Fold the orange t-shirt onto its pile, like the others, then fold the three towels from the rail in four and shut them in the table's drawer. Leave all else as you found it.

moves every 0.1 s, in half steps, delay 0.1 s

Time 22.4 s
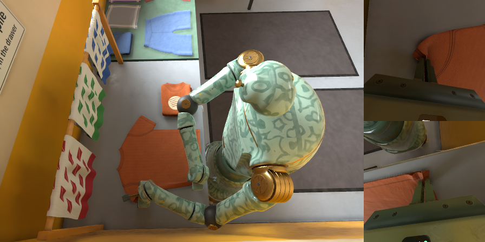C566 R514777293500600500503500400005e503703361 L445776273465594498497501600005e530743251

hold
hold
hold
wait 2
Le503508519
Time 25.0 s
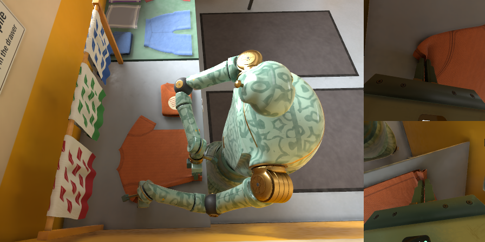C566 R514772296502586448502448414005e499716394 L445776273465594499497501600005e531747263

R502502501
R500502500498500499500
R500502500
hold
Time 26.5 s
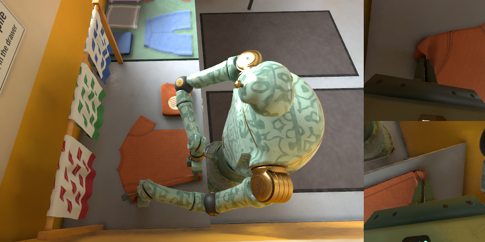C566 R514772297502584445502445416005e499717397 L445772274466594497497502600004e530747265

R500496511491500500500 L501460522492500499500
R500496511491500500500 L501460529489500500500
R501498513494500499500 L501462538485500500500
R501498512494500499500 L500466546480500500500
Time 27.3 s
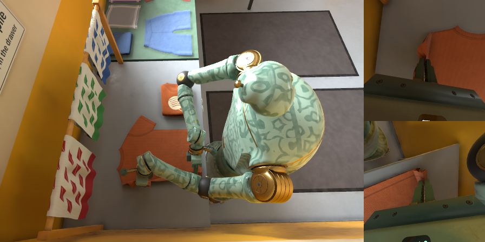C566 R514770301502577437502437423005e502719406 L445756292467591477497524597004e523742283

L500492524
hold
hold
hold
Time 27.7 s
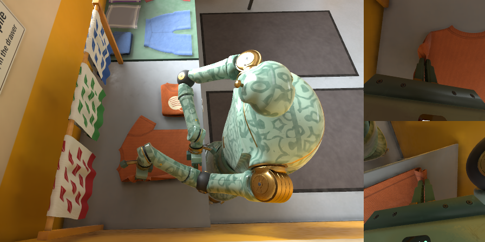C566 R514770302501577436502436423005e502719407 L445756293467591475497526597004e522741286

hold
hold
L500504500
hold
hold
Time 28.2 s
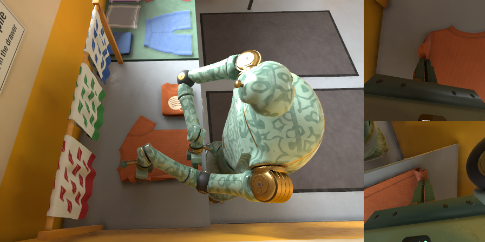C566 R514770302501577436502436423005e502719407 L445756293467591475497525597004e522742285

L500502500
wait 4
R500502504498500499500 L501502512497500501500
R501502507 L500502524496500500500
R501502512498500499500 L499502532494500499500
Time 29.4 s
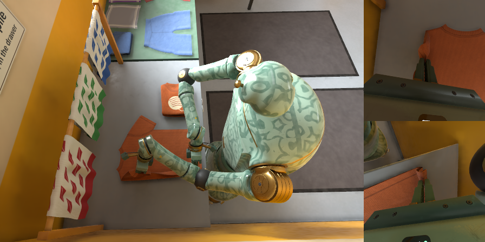C566 R514770305501576435502435424005e503720412 L444757302466589469497532595004e521739290

hold
hold
hold
hold
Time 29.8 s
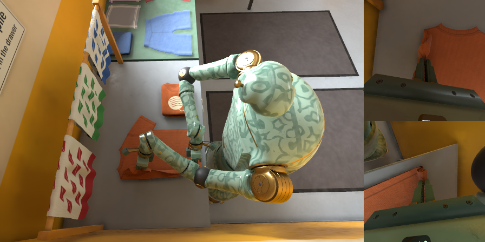C566 R514770305502575434502434425005e503720413 L444757304466589469498533594004e521739291

hold
R500504504 L501506518496498500500
R501506512 L502510536492498499500
R502506516 L501512542489500500500
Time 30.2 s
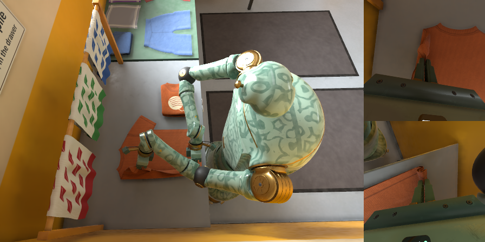C566 R514770306502575434502434425005e504720414 L444758308467588466497535593004e520738293

R500506515 L499514541491500500500
R500506511498500499500 L501520538491500500500
R501506512 L501524538489500500500
R501508512 L500530535491500500500
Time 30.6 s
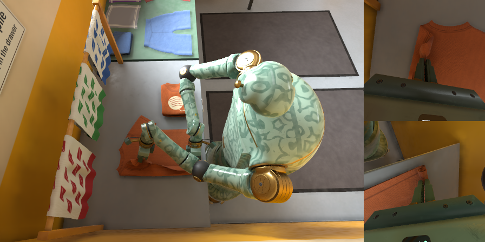C566 R514771309502574433502433426005e505720417 L444762316467585459497543590004e519735298

R500510509 L500530530491500500500
R501508507 L500530524491500500500
R501508507 L501530522494502499500
R501508507 L502528520496502500500
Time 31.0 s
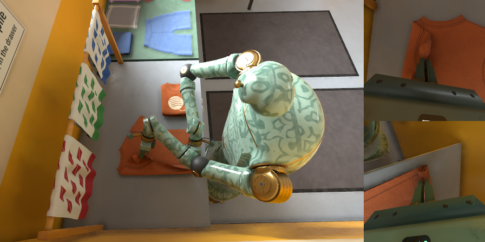C566 R514772311502574433502433426005e506721418 L444768322467582454497548587004e517732302

R500506504 L502524516496500500500
L500514511
L500506504
hold
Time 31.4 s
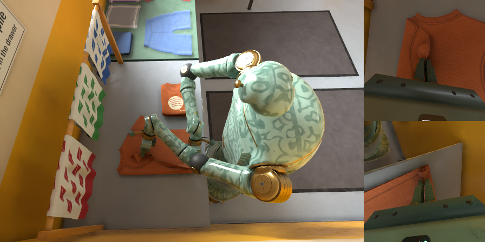C566 R514773311502574433502433426005e506721419 L444772324467581452497550586004e517730304

hold
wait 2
R501502503 L500500504
R500502504500500500504 L500498509500500500505
R500500504 L500496509
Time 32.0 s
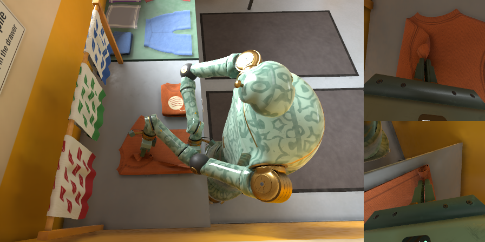C566 R514773312502575433502433426005e506721419 L444771325467581452497550587009e517730304

R501498503500500500511 L499498506500500500509
R501498503 L500500504
R501498503500500500508 L502498505500500500510
R502498505 L502498505
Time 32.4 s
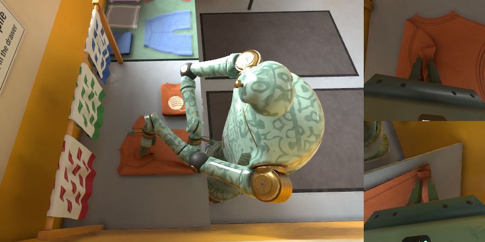C566 R514772312502575433502433425024e506720420 L444771326467581452497550587028e516729305

R501496507 L501498507
R500496509 L500498511504500502500e496496498
R501498513 L501496513507502503500e498500495
R501498518 L501494518509502504500e500502496
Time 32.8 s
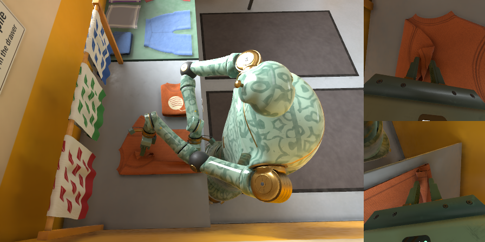C566 R514771314502575433502433426024e506719422 L444770328467582453497548587028e516729305

R501496522 L503494523510502502500e498500499
R500496526 L504492526510502502500e498498499
R501494529 L505490524509502504500
R499488532505500502500 L506486522514500502500
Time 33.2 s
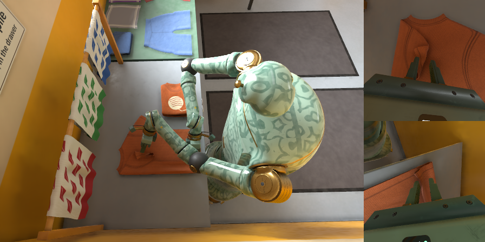C566 R514770319502574433502433426024e507717427 L444768333464584460498542591028e516729305

R498482534510500502500 L508482521520500500500e500506491
R495476537511500500500 L509474519522500501500e496506483
R493470541511500500500 L512468518522500501500e496506485
R492464544511500500500 L515462522522500501500e498502490
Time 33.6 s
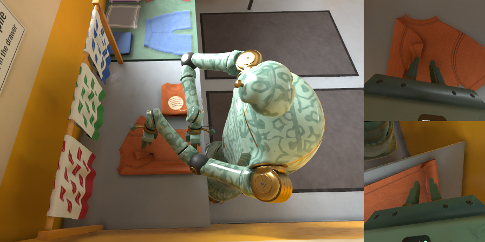C566 R513765327501579438502438421024e506709432 L446763337463589473498528596028e516731302

R493464545509500500500 L514462519520500500500e497500492
R496476529506500501500 L508476512e497498497
hold
L500502500500500500500
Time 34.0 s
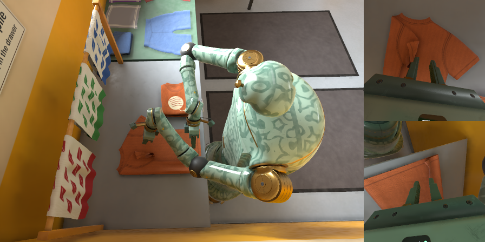C566 R511759334501582443502443418024e506703437 L448756340463591483498518598028e516731301

hold
R502502496 L502502496
R503504479 L494504473
R504506460 L487508446501498498500
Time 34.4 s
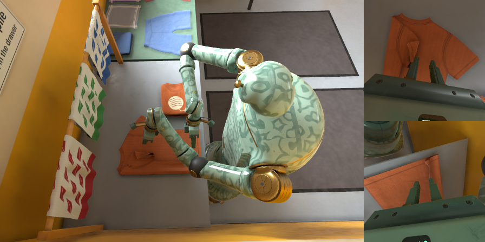C566 R511759333501582443502443418024e505704435 L448756339463591483498518598028e516732299

R504506451 L485512434
R503508453500498500500 L486514437501500498500
R506510457 L487514444
R507512459 L488516449
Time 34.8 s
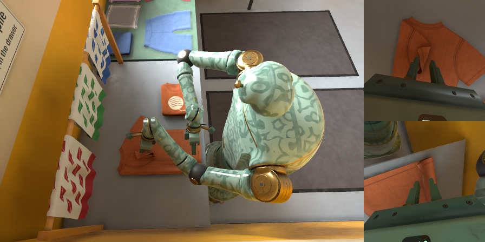C566 R512760323502582443503443418024e501707424 L445758326464592483497517599028e516735290

R505514463 L490518454499498497500e496502465
R506514466 L492520459
R506516467 L493522466
R505518469 L493526471
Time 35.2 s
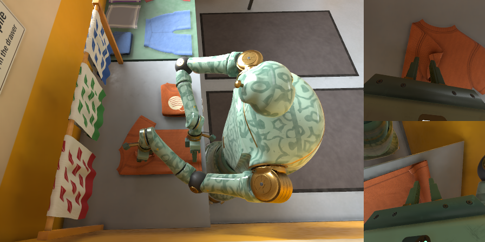C566 R513763315502582443503443418024e499710416 L442762316466592483497517598028e515736283

R507522470 L494532473
R508526471 L495538476
R509530474 L496540479
R510532478 L498536484
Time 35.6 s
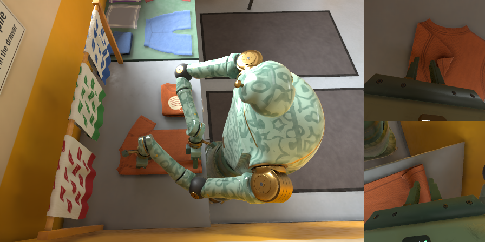C566 R514769308502582443503443418024e500714409 L441770310466592482497518598028e516737278

R507526484 L500524491
R507520490 L500512500
R503510499 L500506509
R501504507 L500504520
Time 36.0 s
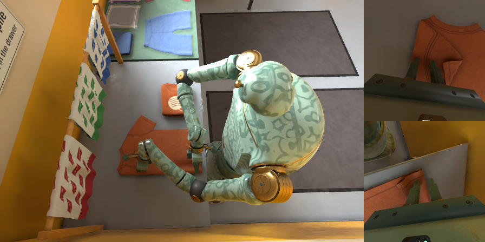C566 R515773305502582443503443418024e501717407 L441773309466592482497518598028e516737277

R502502516 L499502528
R502502520 L499500532
R500502524 L500500535
R501502527 L501500538
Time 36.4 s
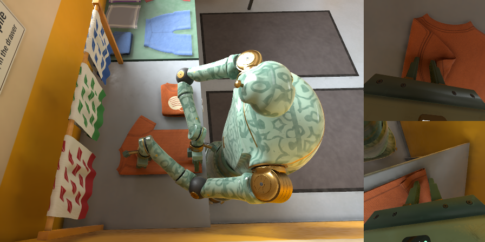C566 R515773309501582443503443418024e501717411 L440774315466592482497518598028e515736282

R501502527 L498500539
R500502526 L499502537
R500502524 L501502533
R501502522 L500502530e490486518
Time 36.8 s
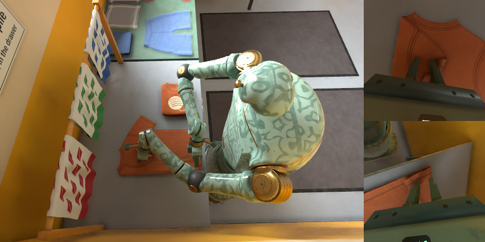C566 R515773314501582443503443418024e502716416 L440774322466592482497518598028e514734288

R499504522 L500500530
R499504522 L500502530
R501504522 L500502530
R500504524 L500502530
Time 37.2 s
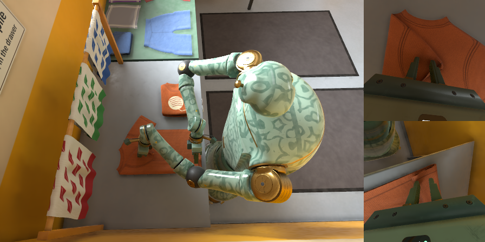C566 R515773319501582443503443418024e503715421 L440774329466592483497517598028e512731292

R500504524 L500502530
R500502526 L501500529
R499498528 L500500526
R496494529 L500500526
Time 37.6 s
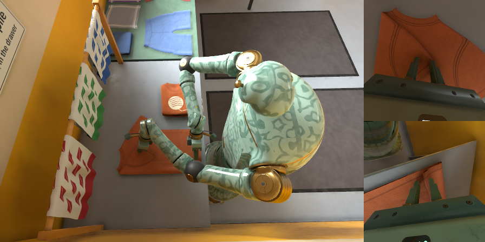C566 R515773325502582443503443418024e505713427 L440774335466592482497518598028e512728297

R495488531 L501496527
R494482533 L503488523
R492476534 L503480523
R489472535 L504474521
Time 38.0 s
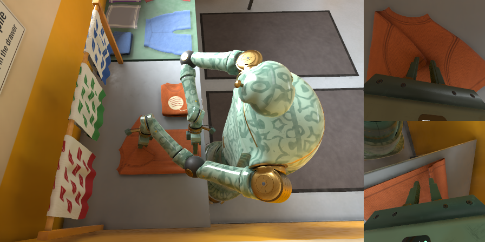C566 R513770331501582443503443418024e506709434 L440772340466592483497517598028e511725301

R488470536 L504470521
R488470536 L505470519
R495482522 L503482512
R499496506 L502494505
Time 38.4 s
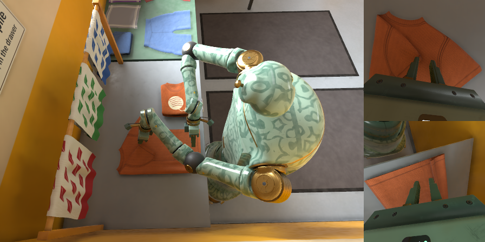C566 R511763339501582443503443418024e508702441 L441765345466592483497517598028e511723304

R500502500
hold
B500499501
B499496509
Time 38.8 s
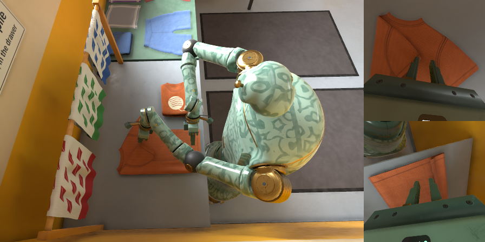C566 R511763339502582443503443418024e508702441 L441765345466592483497517598028e511723305

B498489523
B498481539
R502502501498500499500 B497475553
B497470562
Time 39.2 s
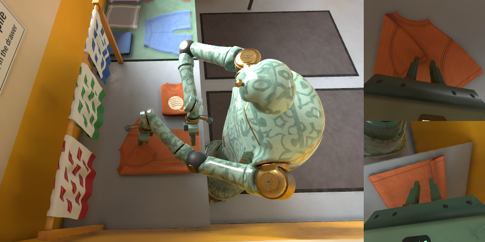C566 R512763338507582443510443419024e498702439 L441765338468592480488517598028e516723304

B496468567
B495468568
B495470564
B497473557
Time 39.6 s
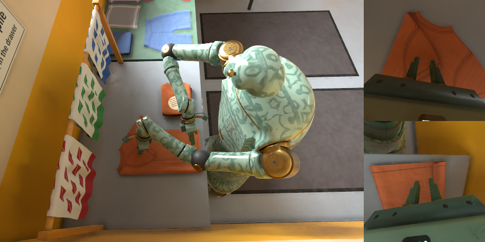C566 R513763338520581445527442423024e480703430 L444766322473592473467518593028e526726302

B498479546
B499486530
L509498500 B500493513
hold
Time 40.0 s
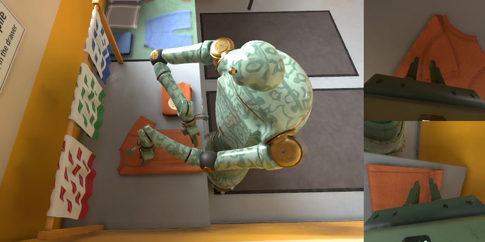C566 R514763337525581447534442426024e472703425 L447765314476592470458518589028e531726302

L511498500
L508500501
hold
hold
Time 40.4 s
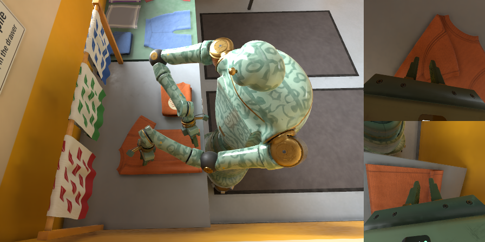C566 R514763337525581447534442426024e472703425 L448765314476592470458518589028e531727303

R495498507505504504500 L513494499504502500500
R482496516508506508500 L520492500507504499500e489486500
R475494522510506511500 L523490503509506500500e492488494
R472494525511508514500 L524490504511508500500e493490495
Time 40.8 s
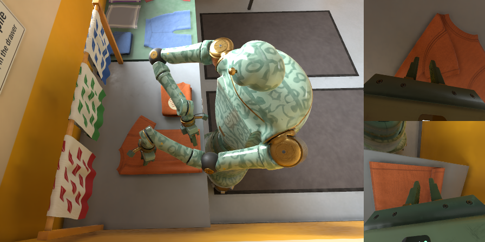C566 R510761340519585450534447422024e471700427 L450764314475593475461514591028e533729300

R466494527513510515500 L528488506512508499500
R463494530515510515500 L533490506512508499500
R458496532515510515500 L535490511513510499500
R453496532517512516500 L538492512516510498500
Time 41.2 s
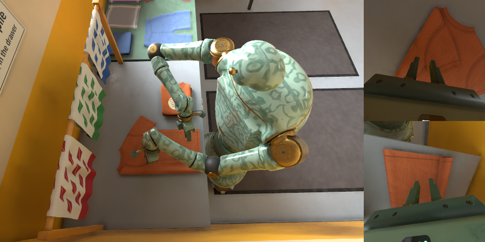C566 R502760346507590457534457416024e470694430 L455761315474595483466507594028e537734298

R450496535519512517500 L542494514514510497500
R445496535518512519500 L546496514512510497500e506506511
R440498537518512519500 L555498520508510492500e502502505
R437500538519514517500 L560500526505510489500e497498501
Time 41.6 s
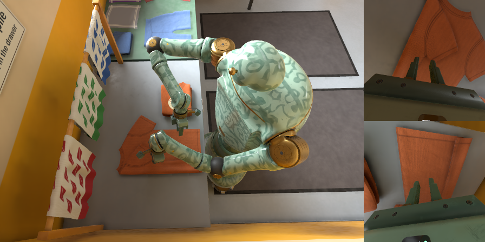C566 R490759354492595469530472409024e470687432 L463760318475597495473498596028e543739299

R430502539519514512500 L566502533503510488500e497498503
R425502541518514510500 L573502538501510487500e497498501
R421504542518514510500 L575498544501510487500e490492489
R421504540518514510500 L574500545501510487500e478478471
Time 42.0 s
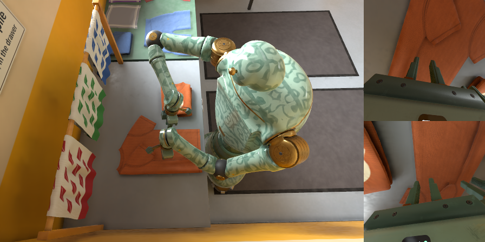C566 R472759364480597484521489403024e471682436 L479760328483599498482499598028e546742295

R426504535516514509500 L570502544501510487500e465466461
R434504530516514509503 L567502542501510487503e458458466
R446506524511512509500 L562502543500508489500e456456481
R454506515508510508500 L557504540500506491500e459458495
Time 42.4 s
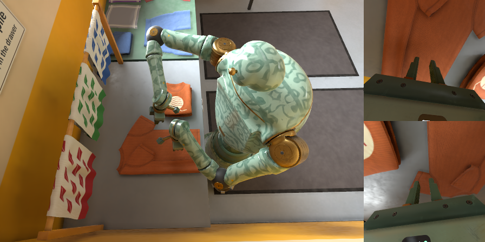C566 R458760371474597496513499401027e471679437 L491760337490599500489499599031e541736284

R462508512503508508500 L552508540501504492500e462462507
R469508511499506506504 L548510541501504494500e462466516
R474510508499506506500 L543512541501504494500e465470526
R478512506499504506500 L541512540500504496504e470476533
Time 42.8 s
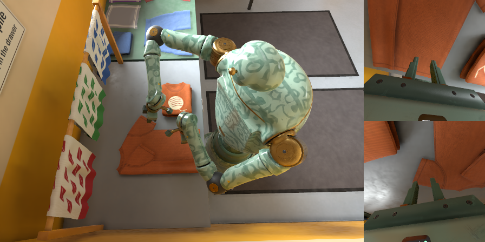C566 R449761374470595499507501400031e471680438 L502762346495600500493500600031e536729282

R483514504498504504500 L537512536500504496500e478486541
R488512501498504504504 L534512532502504496500
R491510500498504504500 L528512530502504496500
R495510498498504504500 L524510526
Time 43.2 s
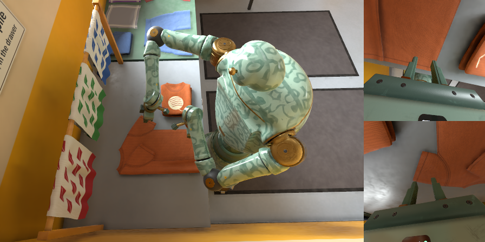C566 R445764375466594499504500400035e472681439 L509764354498600500496500600035e534729286

R499506497 L515506515501502498500
hold
hold
hold
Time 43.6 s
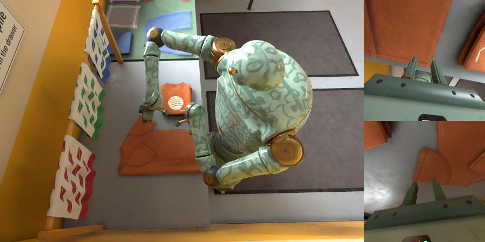C566 R444765375465594499502500400035e472682438 L511765357500600500498500600035e534729287

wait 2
R506500496 L506500496
hold
L504500495
R505500498
